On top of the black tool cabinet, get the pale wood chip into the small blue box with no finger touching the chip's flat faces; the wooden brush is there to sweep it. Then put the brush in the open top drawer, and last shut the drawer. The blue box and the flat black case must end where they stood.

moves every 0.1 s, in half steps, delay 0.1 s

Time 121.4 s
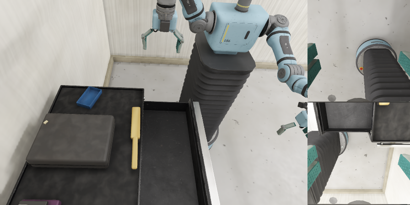C550 R512607413500600500400500500120e523554471 L669676361500600500400500501120e669636419

hold
R500494500 L500494500
R500480500e500482500 L500480500e500482500
R500464500e500464500 L500464500e500464500
R501452502e500452500 L500452500e500454500
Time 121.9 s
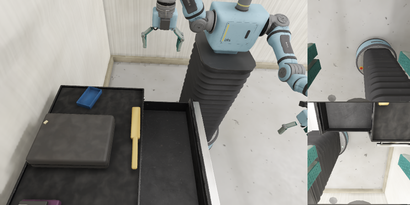C550 R512603413500600500400500500120e523553471 L669673361500600500400500501120e669634418

R501448502e502454499 L501448502e500452500
R501452502e502456499 L501452502e500456500
R500458500e500458500 L500458500e500458500
R500468500e496460501 L500468500e501462502
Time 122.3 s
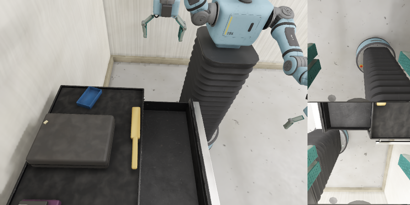C550 R512593413500600500400500500120e524543471 L669663361500600500400500501120e669624418

R500484500e494470502 L500482500e501474502
hold
hold
hold
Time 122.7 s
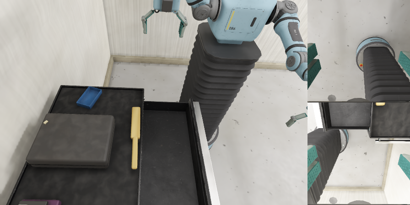C550 R512590413500600501400500500120e523537471 L669660361500600500400500501120e669618419

hold
hold
R497500497497500499500
R481502487491498497500
R454506475479498494500
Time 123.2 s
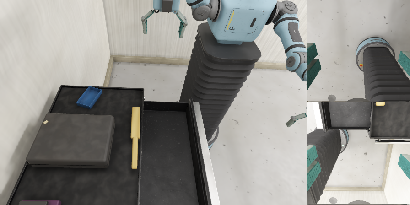C550 R512590412500600500400500500120e523538471 L669660361500600500400500501120e669619419

R425512463468498492500 L498500501
R397520455459500490500
R368534455451502491500
R345552462448508496500
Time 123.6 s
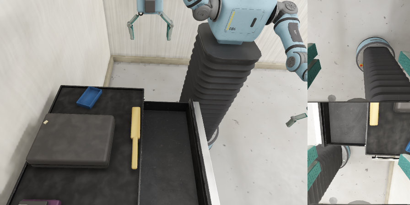C550 R497592405508597479400507498120e512546474 L669660361500600500400500501120e669619419

R326574476448516502500
R318602496452522507500
R321632518461526510500
R340656537473530513500
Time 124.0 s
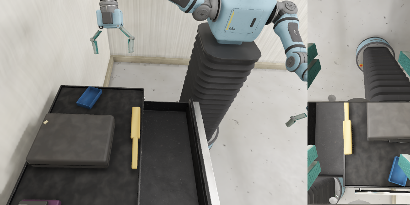C550 R462608400507583444401511503120e496570479 L669660361500600500400500501120e669619419

R365672552483530514500
R396678561492528515500
R427662561500526513500
R453642555506522511500
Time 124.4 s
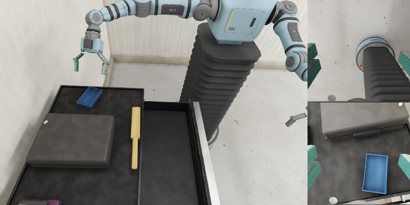C550 R434643411491573432402506520120e490598483 L668660361500600500400500501120e669619419

R474602542507514508500
R487556525506508504500
R495522510
R499504503
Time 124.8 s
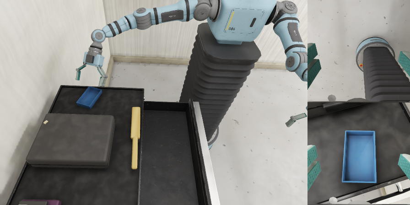C550 R427666420481574435404501529120e492611483 L669660361500600500400500501120e669619419

hold
hold
hold
R501500502500500500495
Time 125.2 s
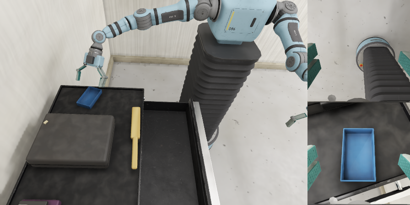C550 R427667420480574436405500530120e492612483 L669660361500600500400500501120e669619419

R501510504
R503520510500500500485
R507536515
R509546520500502500490
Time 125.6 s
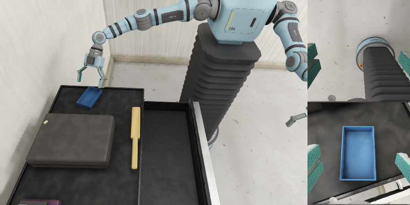C550 R427669421480574436405500530108e492613484 L669660361500600500400500501120e669619419

R507548521
R506540517
R506530511
R502518508
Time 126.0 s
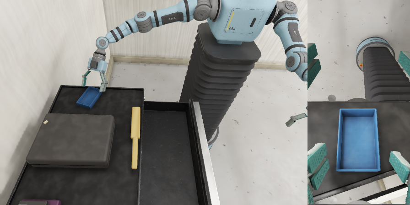C550 R429679425479574436405500531098e493617486 L669660361500600500400500501120e669619419

R502508506
R501502502501500502497
hold
R500498500500500500473
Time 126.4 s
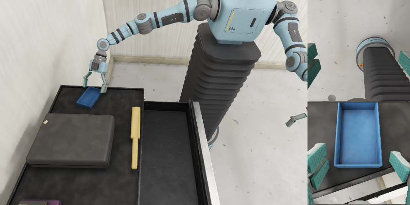C550 R429681426479574436405500531098e493619486 L669660361500600500400500501120e669619419

hold
hold
hold
hold
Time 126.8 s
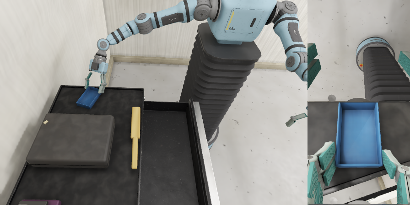C550 R429681426479574436405500531074e493619486 L669660361500600500400500501120e669619419

hold
R505496496
R511490490500498500500
R524488482500494500500
R539490473500488500500
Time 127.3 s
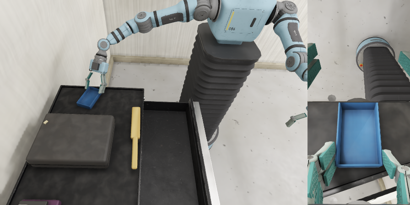C550 R430680425479574436405500531074e493617488 L669660361500600500400500501120e669619419

R556496471500480500500
R564498471500472500500
R565500466499468498500
R560498464499470498500
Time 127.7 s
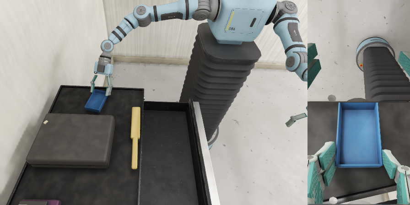C550 R441679419487574434402499518074e491609489 L669660361500600500400500501120e669619419

R548498459499478498500
R535500459500486500500
R521504466
R508506474
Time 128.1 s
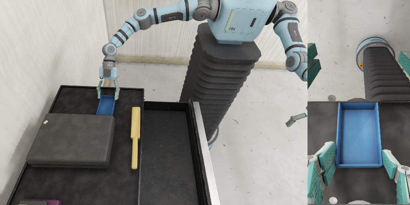C550 R451679411498575433400499502074e492614488 L669660361500600500400500501120e669619419

R504508480
R502508487
R500504494
hold
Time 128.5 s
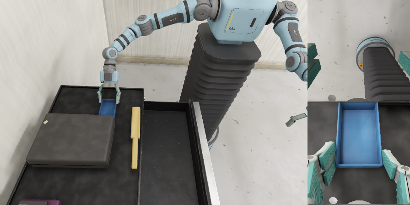C550 R452681406499574433400500501074e494621485 L669660361500600500400500501120e669619419

hold
R500500500500500500526
hold
hold
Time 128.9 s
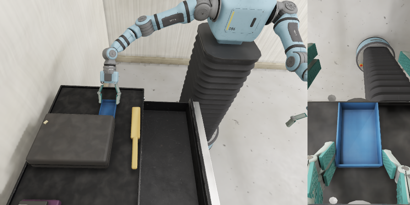C550 R452681406499574433400500501078e494621484 L669660361500600500400500501120e669619419

hold
R500496500
R502482499506500500500
R504464499516500499500
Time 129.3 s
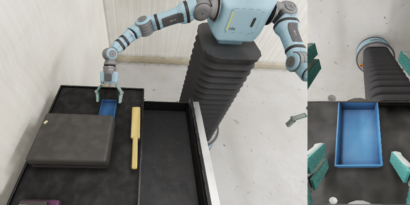C550 R452681406499574433400500501100e494621484 L669660361500600500400500501120e669619419

R513444496523506495500
R522432491528512489500
R539430485531518486500
R551438477529524484500
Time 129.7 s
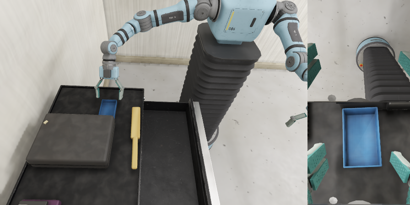C550 R454671405499584446400503506100e492614482 L668660361500600500400500501120e669619419

R564456469525528486500
R573474460522530484492
R576490454520532485500
R574500451519532488489
